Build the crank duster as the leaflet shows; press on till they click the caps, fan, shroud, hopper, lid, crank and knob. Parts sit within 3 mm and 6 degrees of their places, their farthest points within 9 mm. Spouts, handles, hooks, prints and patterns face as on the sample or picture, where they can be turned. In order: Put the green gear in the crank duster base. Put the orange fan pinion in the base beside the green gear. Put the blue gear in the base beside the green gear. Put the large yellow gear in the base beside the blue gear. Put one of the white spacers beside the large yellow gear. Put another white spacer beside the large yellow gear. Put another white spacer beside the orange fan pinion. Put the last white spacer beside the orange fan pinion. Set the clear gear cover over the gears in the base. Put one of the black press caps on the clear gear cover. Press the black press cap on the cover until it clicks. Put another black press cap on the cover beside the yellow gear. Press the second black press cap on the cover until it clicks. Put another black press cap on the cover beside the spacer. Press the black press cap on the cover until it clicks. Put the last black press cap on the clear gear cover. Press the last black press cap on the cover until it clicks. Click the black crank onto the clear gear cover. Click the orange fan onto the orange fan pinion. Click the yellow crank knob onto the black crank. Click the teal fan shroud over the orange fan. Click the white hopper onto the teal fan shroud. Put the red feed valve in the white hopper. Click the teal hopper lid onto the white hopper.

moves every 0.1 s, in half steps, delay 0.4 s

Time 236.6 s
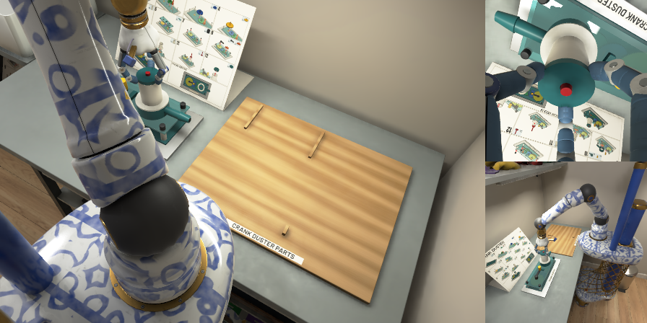C552 R448655432504600504415501553048t500469645i528517646m471516646e441551360

R499528501i456474466m547473464
R499530501
hold
R500528503
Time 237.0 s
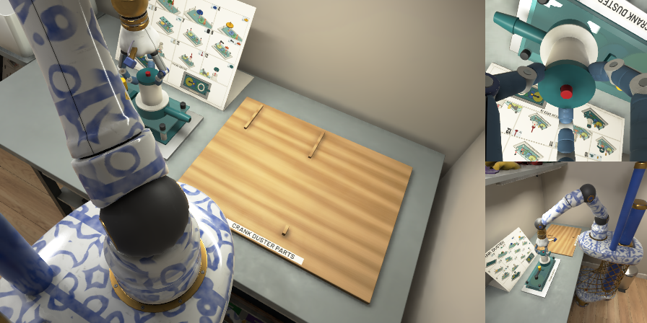C552 R448656432504600505415501553048t500470645i527517645m471517646e441551361

R500518503
R499510501
R500508500
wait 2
R500506503t500521492i474485488m528484487e491506503
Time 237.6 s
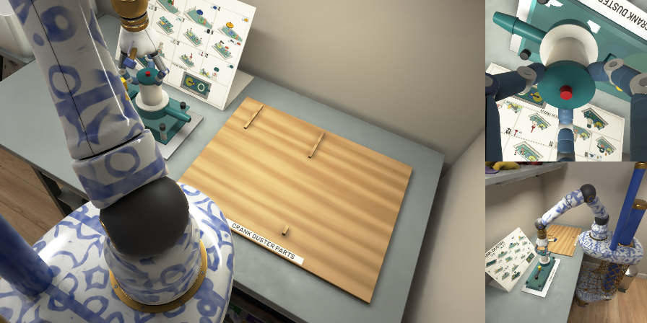C552 R448656432504600505415501553048t500470645i527516644m470516645e441551361

R500502503t500501500i499500500m501500500
Rt500499500i500500501m499500500
R501502501t500499500i500501500m499501500
R500498500t500499500i500500499m499501500
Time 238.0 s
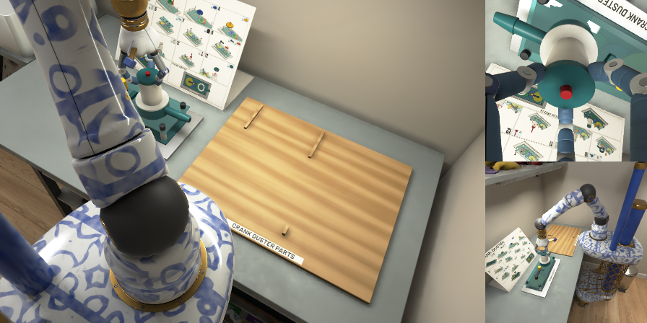C552 R448656432504600505416501554048t500470645i527516645m470517646e441551360

R500492500t500499499i501501499m499501500
R501478499t500491500i507505500m493505500
R501460496t500488500i511506501m492505500
R502438487t500490501i508505501m494504500
R503422477t500496501i504502501
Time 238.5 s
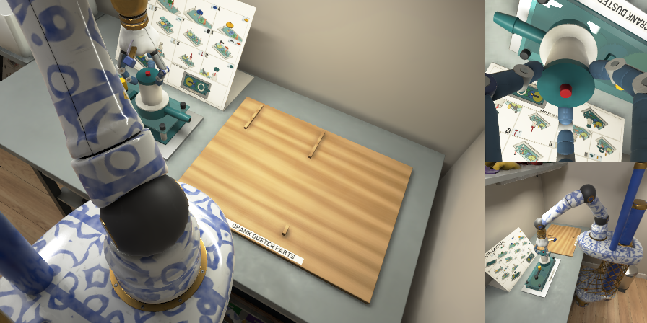C552 R448656433504600504415501553054t500466646i530517645m468518646e440551360

R505424468
R506436460500500500500
R503464466
R503488475e502488476
